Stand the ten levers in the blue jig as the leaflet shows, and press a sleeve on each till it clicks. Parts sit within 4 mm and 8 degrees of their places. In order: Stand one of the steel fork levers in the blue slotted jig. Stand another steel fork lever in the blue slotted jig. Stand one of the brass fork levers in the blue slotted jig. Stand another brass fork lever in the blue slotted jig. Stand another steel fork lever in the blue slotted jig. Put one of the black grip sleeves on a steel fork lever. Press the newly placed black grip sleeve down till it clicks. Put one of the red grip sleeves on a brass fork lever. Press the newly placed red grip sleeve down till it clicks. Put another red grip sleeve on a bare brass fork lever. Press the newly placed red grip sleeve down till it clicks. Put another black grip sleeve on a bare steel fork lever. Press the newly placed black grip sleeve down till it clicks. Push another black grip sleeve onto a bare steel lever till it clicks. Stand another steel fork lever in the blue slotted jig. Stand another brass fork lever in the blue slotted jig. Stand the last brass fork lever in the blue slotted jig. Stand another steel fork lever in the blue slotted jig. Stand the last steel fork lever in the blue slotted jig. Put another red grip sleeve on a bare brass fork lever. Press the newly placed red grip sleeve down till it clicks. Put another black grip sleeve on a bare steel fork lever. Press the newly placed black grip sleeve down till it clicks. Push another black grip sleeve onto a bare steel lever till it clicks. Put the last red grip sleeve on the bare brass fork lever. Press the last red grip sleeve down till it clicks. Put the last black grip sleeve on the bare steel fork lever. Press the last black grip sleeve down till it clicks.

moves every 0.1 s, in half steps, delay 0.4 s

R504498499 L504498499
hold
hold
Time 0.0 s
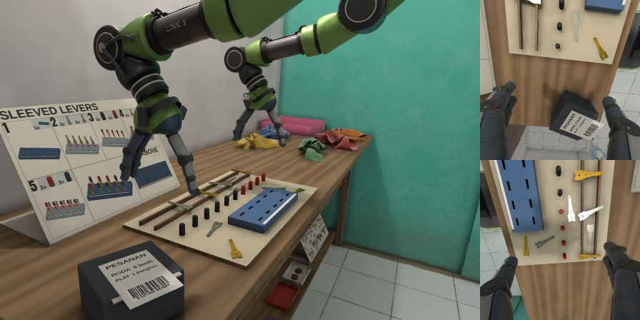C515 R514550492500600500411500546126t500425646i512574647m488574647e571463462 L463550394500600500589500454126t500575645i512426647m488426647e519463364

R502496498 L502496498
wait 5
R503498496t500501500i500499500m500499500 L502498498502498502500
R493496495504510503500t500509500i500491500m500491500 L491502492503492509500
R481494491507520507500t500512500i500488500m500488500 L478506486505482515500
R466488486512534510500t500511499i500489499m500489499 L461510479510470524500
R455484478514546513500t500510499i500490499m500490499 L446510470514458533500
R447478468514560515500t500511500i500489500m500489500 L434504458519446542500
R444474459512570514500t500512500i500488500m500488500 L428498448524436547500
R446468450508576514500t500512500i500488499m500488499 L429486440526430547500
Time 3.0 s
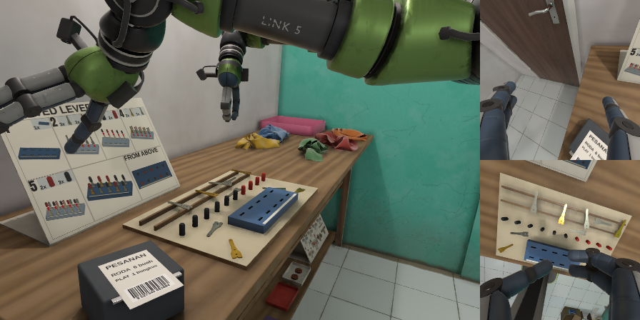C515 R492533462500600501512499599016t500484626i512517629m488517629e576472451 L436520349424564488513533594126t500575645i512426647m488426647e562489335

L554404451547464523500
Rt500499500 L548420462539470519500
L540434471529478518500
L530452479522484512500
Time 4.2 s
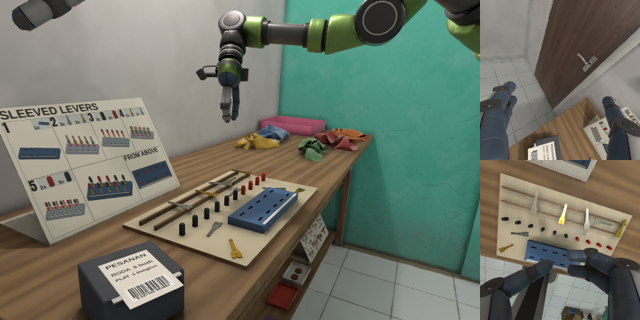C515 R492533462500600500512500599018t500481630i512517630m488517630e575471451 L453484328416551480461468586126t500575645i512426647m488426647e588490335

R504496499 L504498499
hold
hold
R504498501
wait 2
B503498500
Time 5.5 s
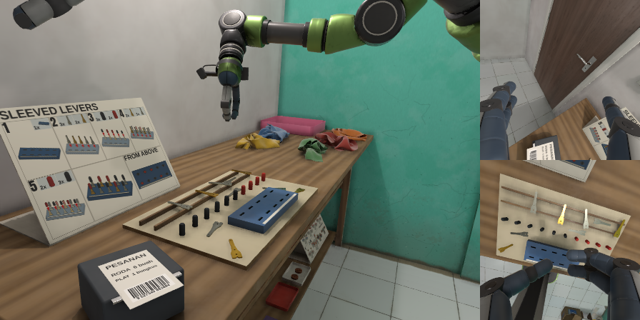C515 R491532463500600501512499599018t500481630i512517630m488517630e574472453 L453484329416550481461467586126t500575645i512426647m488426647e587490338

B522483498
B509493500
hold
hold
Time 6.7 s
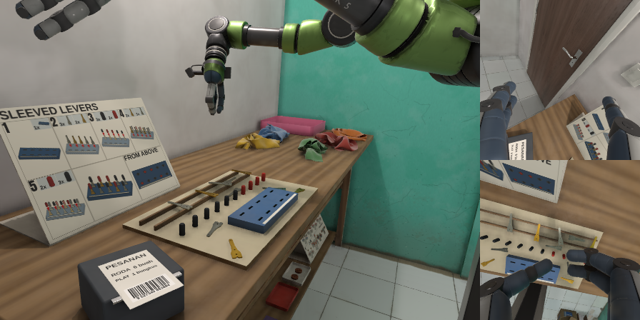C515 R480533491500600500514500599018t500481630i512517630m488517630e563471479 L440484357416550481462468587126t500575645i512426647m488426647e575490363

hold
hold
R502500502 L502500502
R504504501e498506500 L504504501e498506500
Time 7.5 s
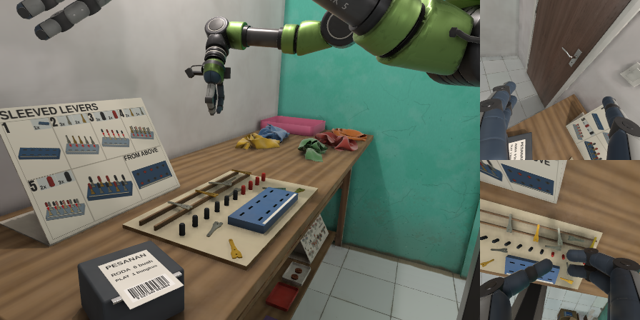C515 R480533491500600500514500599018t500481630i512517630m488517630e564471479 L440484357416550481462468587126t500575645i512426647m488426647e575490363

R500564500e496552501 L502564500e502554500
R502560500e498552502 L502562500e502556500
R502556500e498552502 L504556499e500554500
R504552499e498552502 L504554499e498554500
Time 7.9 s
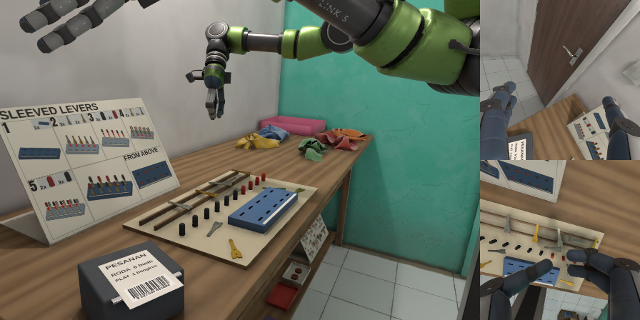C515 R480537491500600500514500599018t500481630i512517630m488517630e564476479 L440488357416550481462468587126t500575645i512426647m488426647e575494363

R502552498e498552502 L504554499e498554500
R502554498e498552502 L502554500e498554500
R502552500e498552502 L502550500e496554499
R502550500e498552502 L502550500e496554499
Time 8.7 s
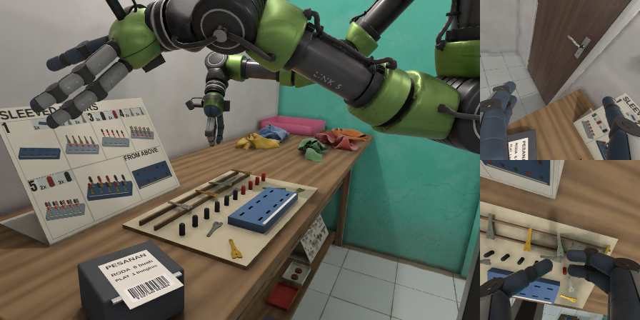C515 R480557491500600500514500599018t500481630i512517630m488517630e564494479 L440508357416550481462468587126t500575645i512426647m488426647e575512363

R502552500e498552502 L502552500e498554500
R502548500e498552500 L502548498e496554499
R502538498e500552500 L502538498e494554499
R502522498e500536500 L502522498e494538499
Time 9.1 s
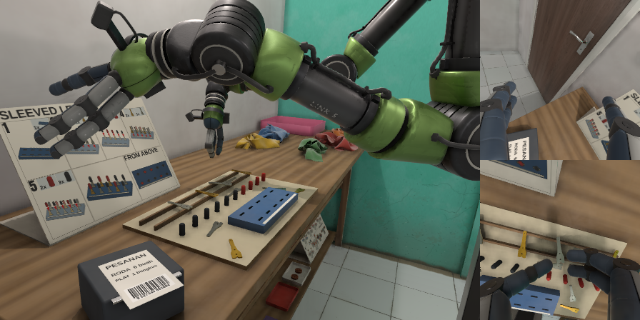C515 R480565491500600500514500599018t500481630i512517630m488517630e564502479 L440516357416550481462468587126t500575645i512426647m488426647e575521363

hold
hold
L504500501
hold
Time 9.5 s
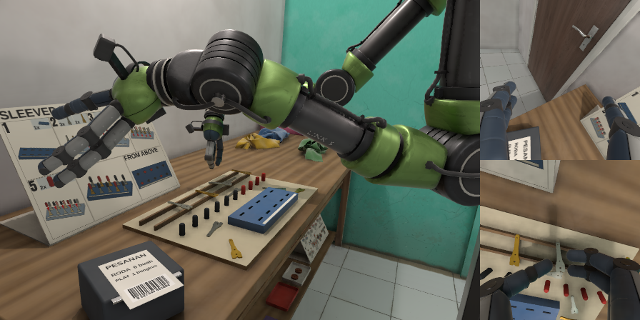C515 R480573491500600500514500599018t500481630i512517630m488517630e564511479 L440524357416550481462468587126t500575645i512426647m488426647e575530363

hold
hold
R506516499
R509534497
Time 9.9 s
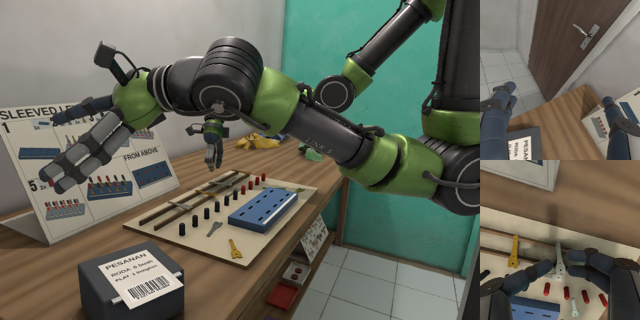C515 R480575491500600500514500599018t500481630i512517630m488517630e564514479 L440526357416550481462468587126t500575645i512426647m488426647e575532363

R511544496
R509544496
R507538495
R505530497
R504520499
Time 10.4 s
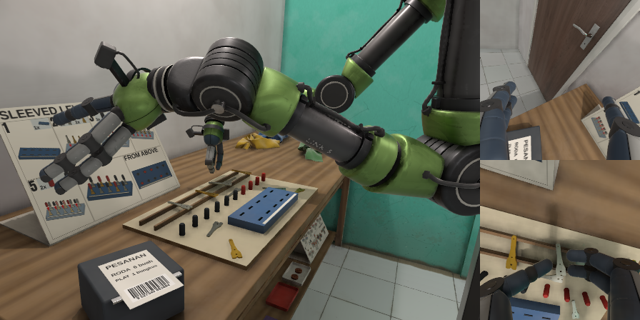C515 R481577491500600500514500599018t500481630i512517630m488517630e564514478 L440526357416550481462468587126t500575645i512426647m488426647e575532363

R502512500
R502506500
hold
hold
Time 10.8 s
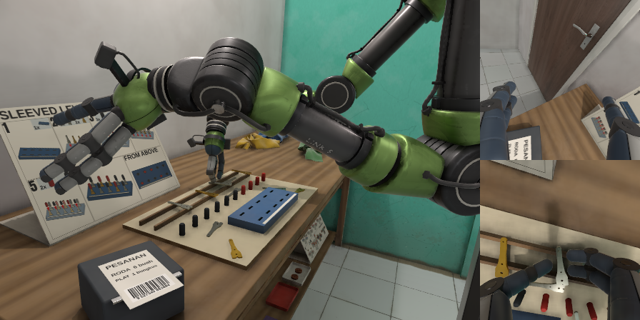C515 R482584490500600500514500599018t500481630i512517630m488517630e564514478 L440526357416550481462468587126t500575645i512426647m488426647e575532363

hold
Rt500505500i500495500m500495500
hold
Rt500505500i500495500m500495500
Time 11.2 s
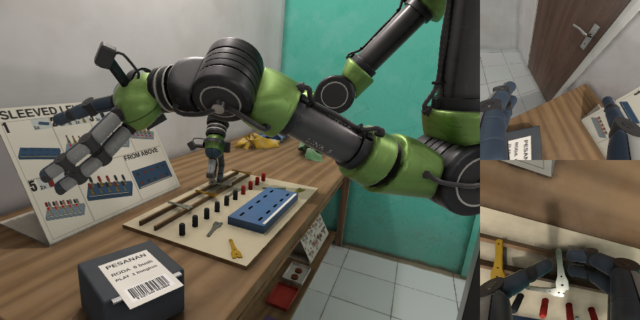C515 R482586490500600500514500599018t500481630i512517630m488517630e564514478 L440526357416550481462468587126t500575645i512426647m488426647e575532363

Rt500505500i500495500m500495500
Rt500505500i500495500m500495500
Rt500505500i500495500m500495500
Rt500506499i500495500m500495500
Rt500502499i500500499m500500499
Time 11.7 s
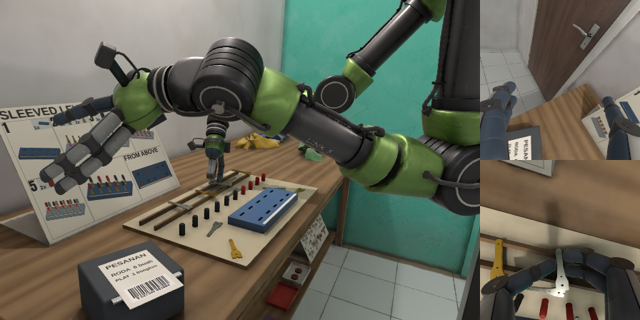C515 R482586490500600500514500599008t500487630i512512631m488512631e564514478 L440526357416550481462468587126t500575645i512426647m488426647e575532363

Rt500503497i500499498m500499498
Rt500504497i500498498m500498498
R502496502i500497499m500497499
R502488502
R502480502t500504498
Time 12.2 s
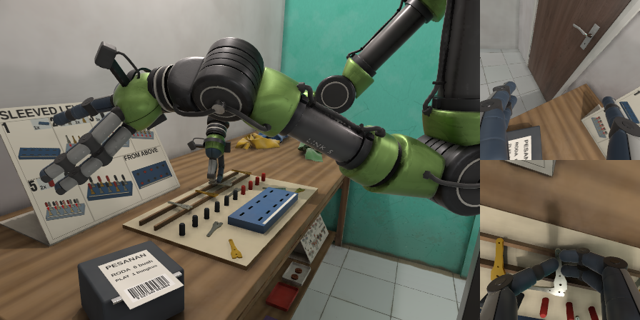C515 R482585490500600500513500599001t500490631i512508631m488508631e564514478 L440526357416550481462468587126t500575645i512426647m488426647e575532363

R502474500t500504497m500497498
R502468498t500504498
R502464498
R502462498
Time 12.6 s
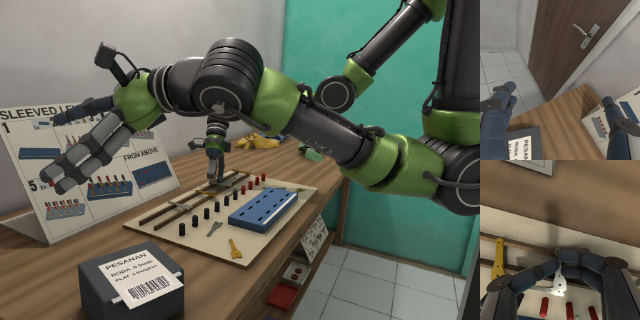C515 R482585490500600500513500599000t500491629i512507630m488508630e564514478 L440526357416550481462468587126t500575645i512426647m488426647e575532363

R502464500m500497499
R502472500
hold
hold
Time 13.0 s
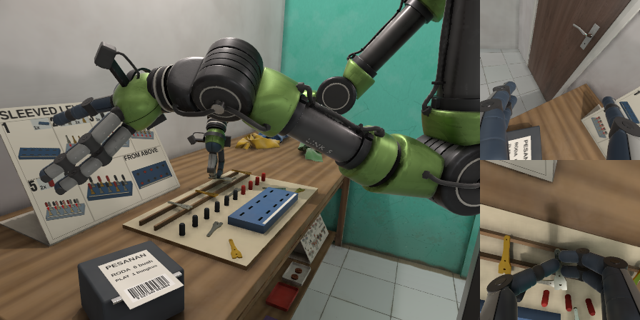C515 R482580490500600500514500599000t500491629i512507630m488508630e565515478 L440526357416550481462468587126t500575645i512426647m488426647e575532363

hold
hold
R502488498501500506500
R503476496504502511500
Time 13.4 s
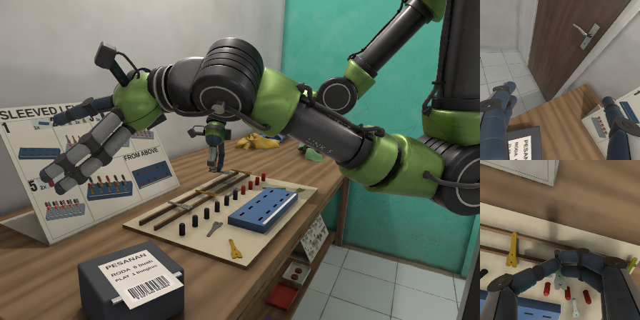C515 R482576490500600500514500599000t500491630i512507630m488508631e565515478 L440526357416550481462468587126t500575645i512426647m488426647e575532363

R505470493507504518500
R508468487510506524500
R515472474512510533500
R524476460515512541500
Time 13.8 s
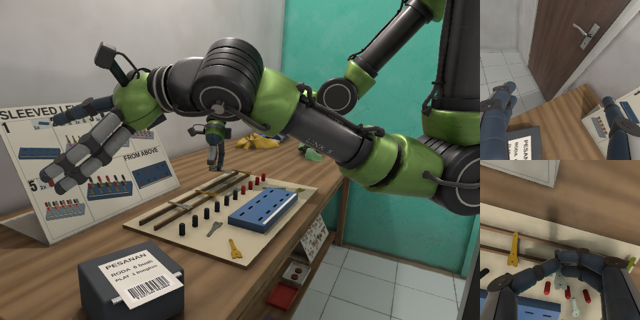C515 R482575490499600501514500599000t500491630i512507630m488508631e566515478 L440526357416550481462468587126t500575645i512426647m488426647e575532363

R531480441517516554500
R537482429519518562500t500505497i500497499m500496498
R539484420520520569500i500497498
R541484420520520569500i500496498m500495497
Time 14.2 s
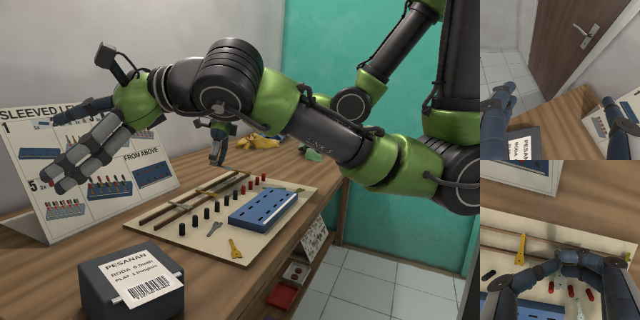C515 R482570488484599507518496598000t500491630i512507630m488508631e574521474 L440526357416550481462468587126t500575645i512426647m488426647e575532363

R539484422518518568500t500506496
R538486426517516566500
R536488427513514563500
R536490427513510563500
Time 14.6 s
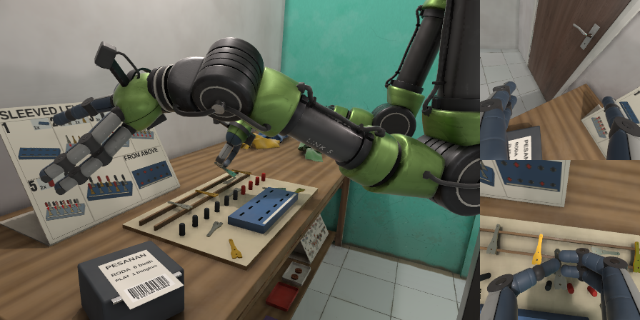C515 R487567476454586520530494595000t500491630i512507630m488508631e598531464 L440526357416550481462468587126t500575645i512426647m488426647e575532363

R536488425511508561500
R536490423512506559500
R537488419512502559500
R540490416512500559500
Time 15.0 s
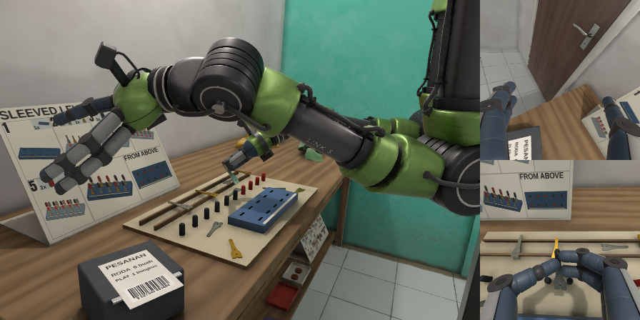C515 R492564464429562533540498591000t500491630i512507630m488507630e623533459 L440526357416550481462468587126t500575645i512426647m488426647e575532363

R542490412510498559500
R541490408506496556500
R535494419504494545500
R523500439503494531500
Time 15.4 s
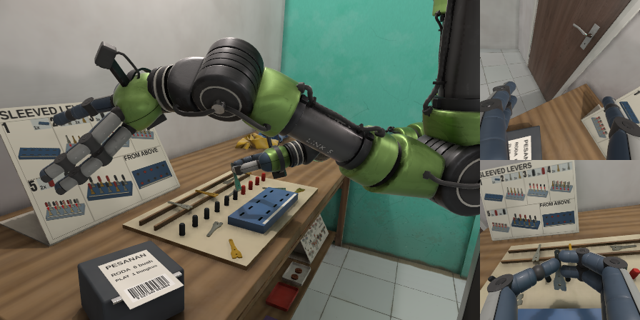C515 R497562451414533538542506590000t500491630i512507630m488507630e635531462 L440526357416550481462468587126t500575645i512426647m488426647e575532363

R514510466503496517500
R506514481502498511500t500504497i500498499m500498499
R501518492503500507500
R501520496
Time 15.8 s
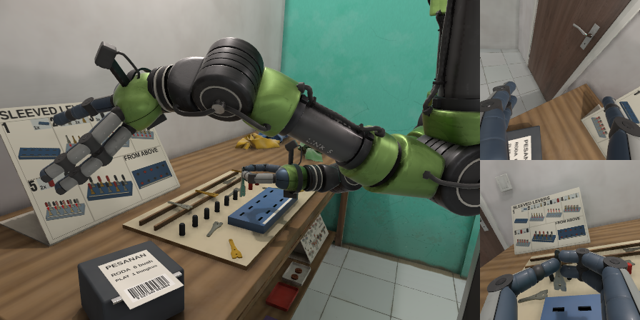C515 R503560438408506538538514591000t500491630i512507630m488507630e635531467 L440526357416550481462468587126t500575645i512426647m488426647e575532363

R498522500502502500500
R498522502502502498500
R498516502
hold
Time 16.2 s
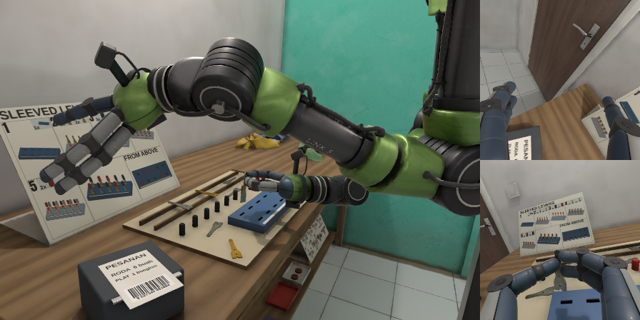C515 R503563434407499537536515592000t500491629i512507630m488507630e632531467 L440526357416550481462468587126t500575645i512426647m488426647e575532363

hold
hold
hold
R504504499500496502500
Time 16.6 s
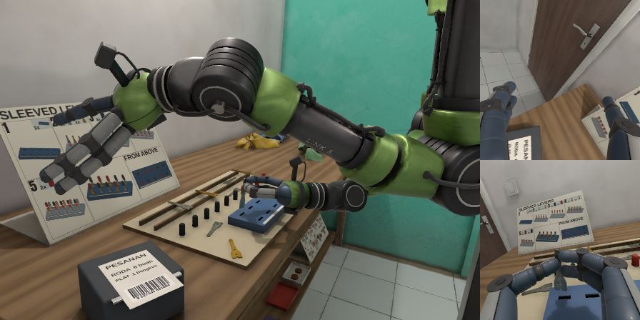C515 R503566435407499538537514592000t500491629i512507630m488507630e630532466 L440526357416550481462468587126t500575645i512426647m488426647e575532363

R506512499502492502500
R506516499502490502500
R504516499
R502514500
R500510502
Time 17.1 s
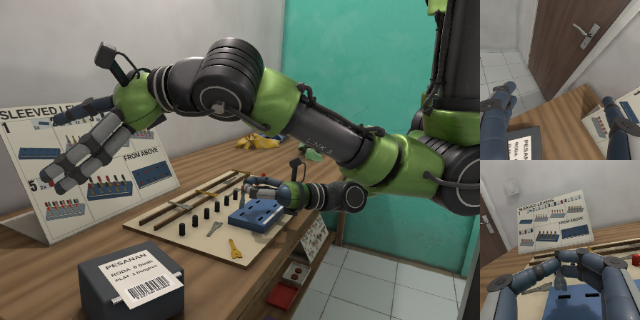C515 R503567435407499537536514592000t500491629i512507630m488507630e630532466 L440526357416550481462468587126t500575645i512426647m488426647e575532363

R501506504
R501504504502500498500
R502504500509500496500
R501504494516500493500
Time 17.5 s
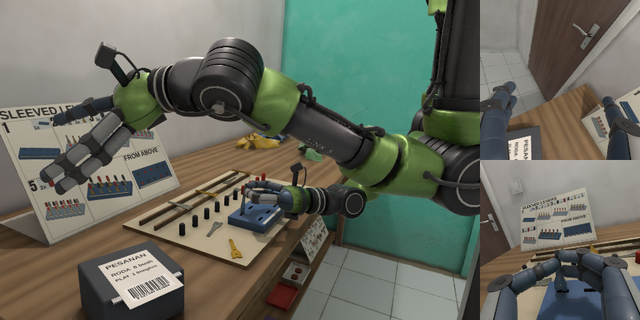C515 R503569434406498533533514594000t500491629i512507630m488507630e630532465 L440526357416550481462468587126t500575645i512426647m488426647e575532363

R497506491518500491500
R498510489518500489500
R497512491516500493500
R499514494
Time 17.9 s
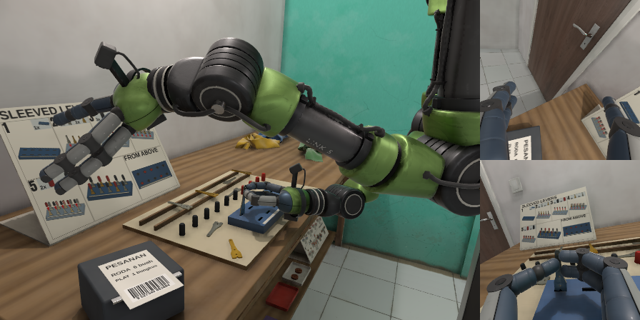C515 R503570435406498533533511594000t500491629i512507630m488507630e630532465 L440526357416550481462468587126t500575645i512426647m488426647e575532363

R500512498505498497500
R500510498
hold
R502502500500500500500
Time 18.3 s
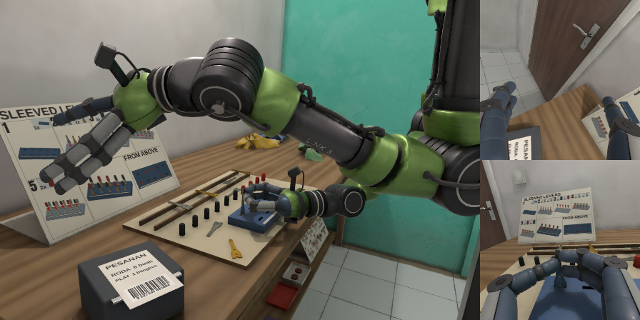C515 R502572433406500533533500594000t500491629i512507630m488508630e629532465 L440526357416550481462468587126t500575645i512426647m488426647e575532363

hold
R502500500t500504498i500497498m500497499
hold
hold
Rt500502499i500498499m500498499
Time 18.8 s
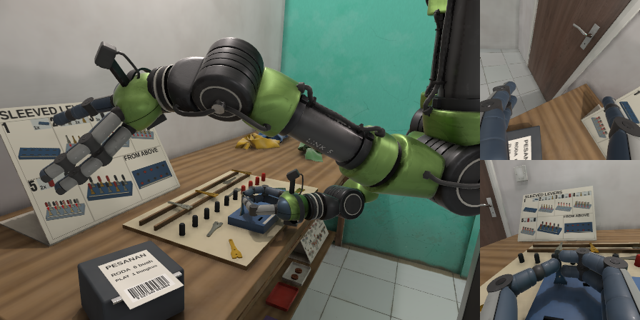C515 R502574433405500532532498595000t500491629i512507630m488508630e629532465 L440526357416550481462468587126t500575645i512426647m488426647e575532363

Rt500500499i500500501m500500499
Rt500498500i500502500m500502500
Rt500497500i500503500m500503500
Rt500494500i500507499m500506500
Rt500492500i500509500m500508500
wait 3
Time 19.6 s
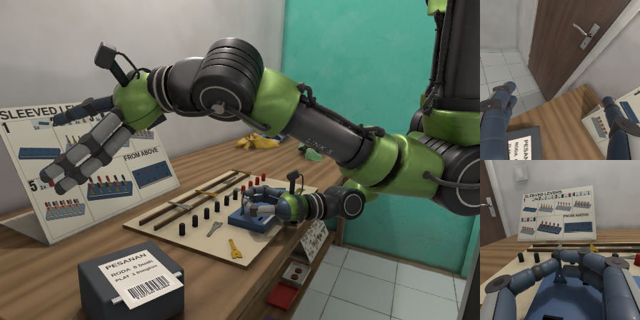C515 R502574433405500533533498595004t500489629i512509631m488510630e629532465 L440526357416550481462468587126t500575645i512426647m488426647e575532363

hold
R509492497500500502500
R520482491499496504500
R527472487497494504500
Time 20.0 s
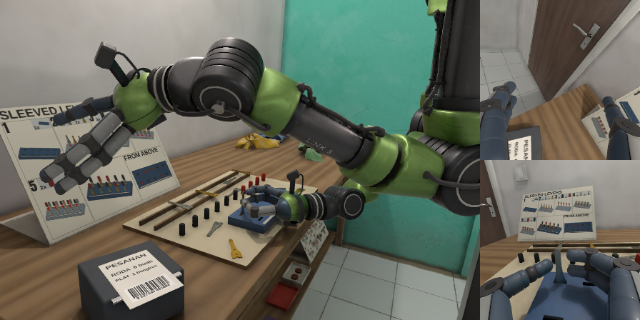C515 R502574433405500533533498595018t500482629i512517631m488517630e629532465 L440526357416550481462468587126t500575645i512426647m488426647e575532363

R527466487494494501500
R516460491492496499500
R505456497489498496500
R483450503486500489500
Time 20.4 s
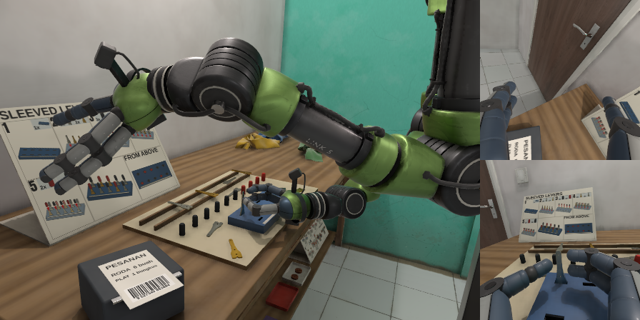C515 R504572432405499532532499595019t500481629i512518631m488517630e630532465 L440526357416550481462468587126t500575645i512426647m488426647e575532363

R459442513477502482500
R437440523471504470500
R419446530466506461500
R410458535464508453500
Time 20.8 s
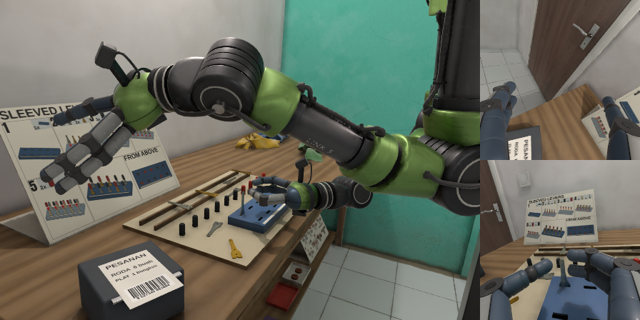C515 R506566431405502530530503595019t500481629i512518631m488517630e634531468 L440526357416550481462468587126t500575645i512426647m488426647e575532363

R404472535463506449500
R406482538465504445500
R408492538466502441500
R414498535469500437500
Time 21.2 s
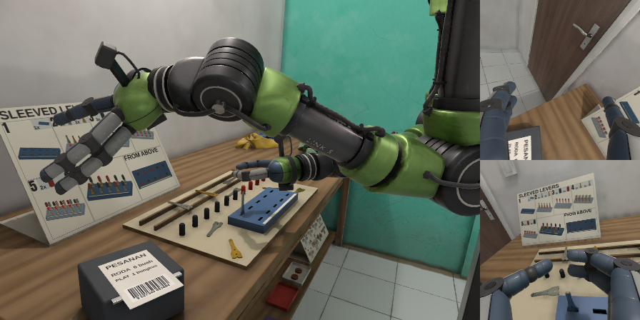C515 R495558435408524530534513593019t500481629i512518631m488517630e633531466 L440526357416550481462468587126t500575645i512426647m488426647e575532363

R419506534474498432500
R423516531476496429500
R426524529479496425500
R434532527479496423500
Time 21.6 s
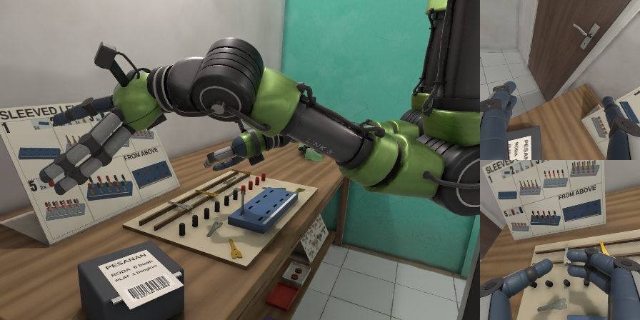C515 R479556440421557524541520589019t500481629i512518631m488517630e618533459 L440526357416550481462468587126t500575645i512426647m488426647e575532363

R443540524481496423500
R454542520484496430500
R465542516486496441500
R478536510490496453500
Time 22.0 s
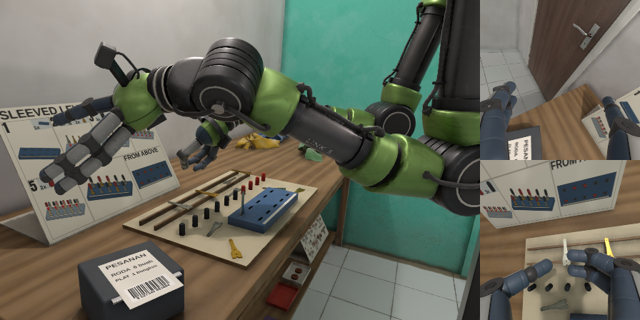C515 R466561445450586513547514587019t500481629i512518631m488517630e592529457 L440526357416550481462468587126t500575645i512426647m488426647e575532363

R489532506492498466500
R495528503494498477500
R500524502496500487500
R502518500497500493500
